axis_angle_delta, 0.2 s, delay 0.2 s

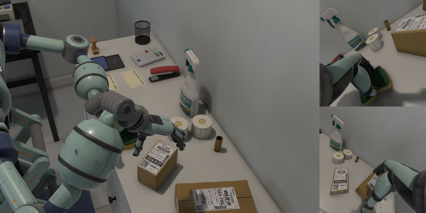R 481 -433 289, -1 -1 -100, 100 0 -1, 96, tips 15 -12 123, 21 106 124, 4 106 125, -13 107 122. L 488 -132 28, 0 0 -100, -99 -17 0, 42, tips 16 -14 125, 21 -71 126, 4 -71 126, -13 -67 122. Camera 245 -1014 1012, 28 68 -68, 93 -37 2

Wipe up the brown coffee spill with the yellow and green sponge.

right position: 0.0 0.0 0.0
left position: 2.4 1.2 -0.1; rotation: 0.48 0.84 0.26 0.3; gripper: 2.8; thumb: -0.1 -0.6 -0.1; index: 0.0 0.3 0.0; middle: 0.0 0.1 0.0; ring: 0.0 0.2 0.0
